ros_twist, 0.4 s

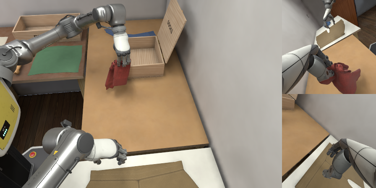R 541 -199 976, 0 0 -100, 99 17 0, 54, tips 13 16 134, 25 85 136, 7 86 135, -11 86 131. L 603 258 1015, 0 -1 -100, -21 98 -1, 4, tips 15 -31 134, 27 -49 134, 6 -53 136, -11 -52 131. Base. Camera 621 -522 1697, 7 65 -76, 100 -9 1

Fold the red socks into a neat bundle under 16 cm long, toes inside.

right_twist: {linear: {x: 0.000, y: 0.000, z: 0.000}, angular: {x: 0.00, y: 0.00, z: 0.00}}
right_gripper: {position: 0.053}
right_thumb: {thumb_x: 0.000, thumb_y: 0.000, thumb_z: 0.000}
right_index: {index_x: 0.000, index_y: 0.000, index_z: 0.000}
right_middle: {middle_x: 0.000, middle_y: 0.000, middle_z: 0.000}
right_ring: {ring_x: 0.000, ring_y: 0.000, ring_z: 0.000}
left_twist: {linear: {x: 0.028, y: -0.040, z: -0.147}, angular: {x: 0.01, y: 0.00, z: -0.23}}
left_gripper: {position: 0.000}
left_thumb: {thumb_x: 0.000, thumb_y: 0.000, thumb_z: 0.000}
left_index: {index_x: 0.000, index_y: 0.000, index_z: 0.000}
left_middle: {middle_x: 0.000, middle_y: 0.000, middle_z: 0.000}
left_ring: {ring_x: 0.000, ring_y: 0.000, ring_z: 0.000}
cmd_vel: {linear: {x: 0.000, y: 0.000}, angular: {z: 0.000}}
